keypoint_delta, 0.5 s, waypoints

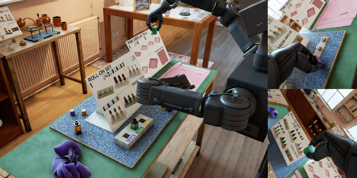R 106 375 1203, 0 100 0, -99 0 13, 19, tips 14 23 105, 20 54 105, 6 54 105, -9 36 47, -18 35 42. L 198 753 1088, 0 100 0, 47 0 -88, 14, tips 13 -19 104, 13 -54 105, 6 -37 58, -8 -34 52, -17 -33 47. Base. Camera 1678, 0 52 85, 100 0 0

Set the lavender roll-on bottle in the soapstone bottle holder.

R500500501485500500515500496t502513496i499491497m499495498r500500500l500500500 L469445469494499512507499487t500492499i502509498m500499496r500500497l500500497 B500500500
